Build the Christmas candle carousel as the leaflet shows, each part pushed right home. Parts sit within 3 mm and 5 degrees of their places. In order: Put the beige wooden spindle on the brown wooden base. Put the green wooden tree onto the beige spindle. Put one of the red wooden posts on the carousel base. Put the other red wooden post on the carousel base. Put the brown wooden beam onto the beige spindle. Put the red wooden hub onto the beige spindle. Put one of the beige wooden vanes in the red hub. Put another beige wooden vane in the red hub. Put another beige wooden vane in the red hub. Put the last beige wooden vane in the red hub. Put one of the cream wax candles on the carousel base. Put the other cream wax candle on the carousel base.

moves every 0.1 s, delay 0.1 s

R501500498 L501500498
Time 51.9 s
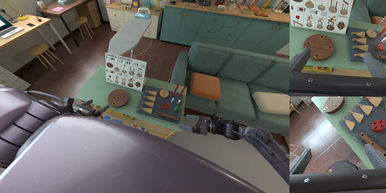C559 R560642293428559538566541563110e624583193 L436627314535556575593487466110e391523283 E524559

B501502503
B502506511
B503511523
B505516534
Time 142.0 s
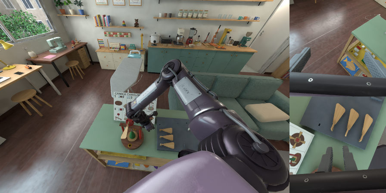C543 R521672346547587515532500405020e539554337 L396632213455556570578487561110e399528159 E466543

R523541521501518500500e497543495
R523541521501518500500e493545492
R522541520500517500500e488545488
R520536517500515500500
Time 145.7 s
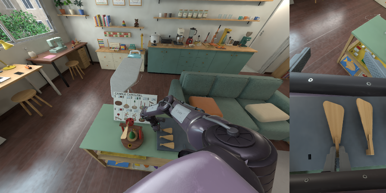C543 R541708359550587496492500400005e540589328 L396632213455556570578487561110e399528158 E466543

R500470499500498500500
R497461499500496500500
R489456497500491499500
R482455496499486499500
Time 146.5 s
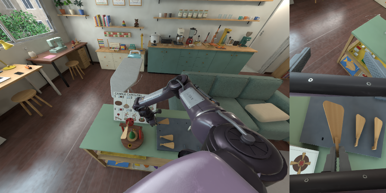C543 R526674357550586514527500404005e548565337 L396632213455556570578487561110e399528158 E466543

R475470495500482499500e467477500
R475471496500482499500e468477499
R474472496500481499500e466478497
R474472496500481499500e467478495
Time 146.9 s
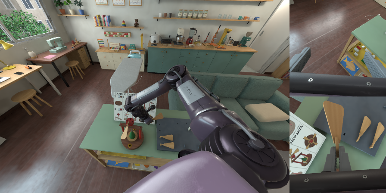C543 R514661355545585528553500415005e541553337 L396632213455556570578487561110e399528158 E466543

R474473496501482499500e466478493
R474474496501482499500e466477491
R474474496501482499500e468479490
R473474495501482499500
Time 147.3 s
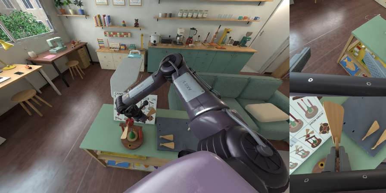C543 R501649353536584540575500433005e533541335 L396632213455556570578487561110e399528158 E466543

R474476495501482499500
R473477496501481499500e474482488
R473480496501481500500e470478484
R473482495501482500500
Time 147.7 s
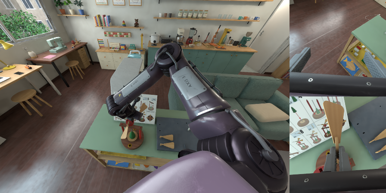C543 R488639351524583550590499457005e527531331 L396632213455556570578487561110e399528158 E466543

R474487495501483500500
R477495496500484500500
R485507497500489500500
R494516499500495500500
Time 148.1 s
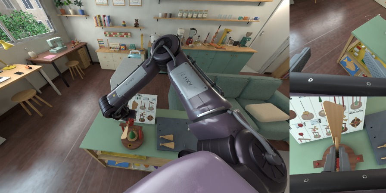C543 R477636350513583555598499478005e524529329 L396632213455556570578487561110e399528159 E466543

R500514500500498500500
R502505500
hold
hold
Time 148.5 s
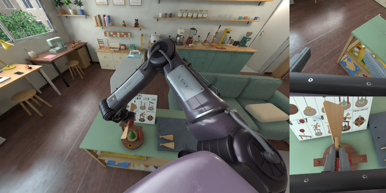C543 R477639349512583555598499480005e522531329 L396632213455556570578487561110e399528158 E466543

hold
hold
R504501501
hold
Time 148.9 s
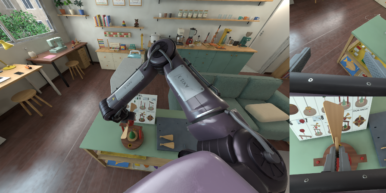C543 R477639350512583555598499480005e523531329 L396632213455556570578487561110e399528159 E466543

R503500500
hold
hold
R503502500501500500500
R503504500
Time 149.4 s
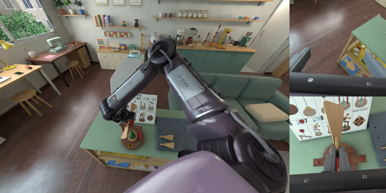C543 R477639350512583555598499480005e522531329 L396632213455556570578487561110e399528159 E466543

R503508501
R502510501
R502507500500499501500
hold
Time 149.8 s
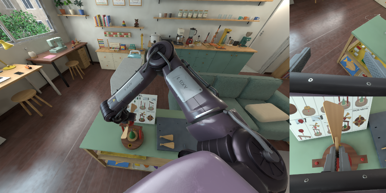C543 R477643350512582555598499480005e522533329 L396632213455556570578487561110e399528159 E466543

hold
R503500500
R503501500
R503504501499500500500
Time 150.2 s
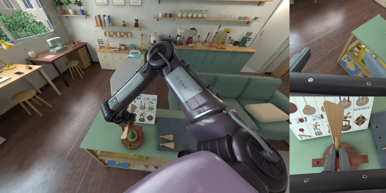C543 R477643350511582555598500481005e522533330 L396632213455556570578487561110e399528159 E466543

R503507501498500501500
R503508501
R503507502
R503504501
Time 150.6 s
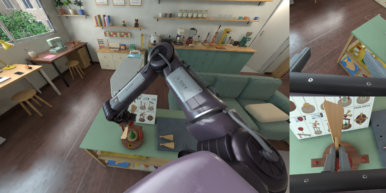C543 R477645350510584554598500481005e523534330 L396632213455556570578487561110e399528159 E466543

hold
hold
hold
R503503501500500500515
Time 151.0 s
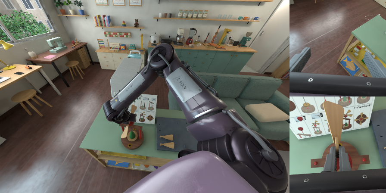C543 R477645351510584554598500481005e523534331 L396632213455556570578487561110e399528159 E466543

hold
R503503500
hold
hold
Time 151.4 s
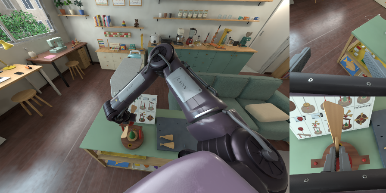C543 R477646350510584554598500481020e523535331 L396632213455556570578487561110e399528159 E466543

hold
R502498499
R501489492
R501480485500501500500e486490491
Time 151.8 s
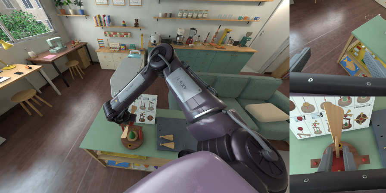C543 R477644349510584554598500481020e523533330 L396632213455556570578487561110e399528158 E466543

R508479476499504500500
R517485470499508500500
R528503471498513501500e488506497
R537521475497517501500e484509496
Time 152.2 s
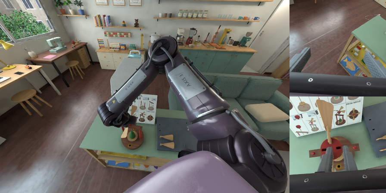C543 R483639338515585551595501469020e523530329 L396632213455556570578487561110e399528159 E466543

R538529481496519501500e486514498
R534529485496519501500e491520502
R532529489496519501500
R530529491497518502500
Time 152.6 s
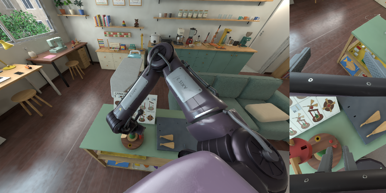C543 R498651330527588539582500443020e523536331 L396632213455556570578487561110e399528159 E466543

R529528493497518503500e508529508
R528528495497518503500
R527528497497518503500
R526528497498518503500
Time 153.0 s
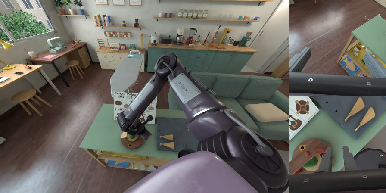C543 R509663328533591527564500423020e532546336 L396631213455556570578487561110e399527159 E466543

R525529498498518503500e512526505
R524529499498518503500e519530504
R523528499498519504500e525533502
R524528499499518504500e525534499
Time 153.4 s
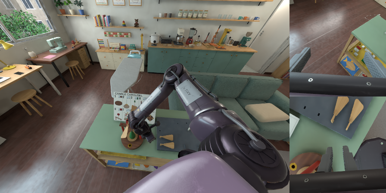C543 R519676327534593514539500408020e545558338 L396632213455556570578487561110e399528159 E466543

R524528500499518504500e525530497
R523528500499518504500e521527495
R522528500499518504500e519526493
R522528500500518504500e515522493
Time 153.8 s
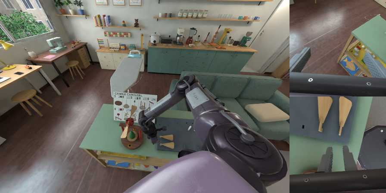C543 R528688327532595504512500401020e560569335 L396632213455556570578487561110e399528158 E466543

R520526500500516504500
R517521500500513504500
R510512500500508502500
R504504499
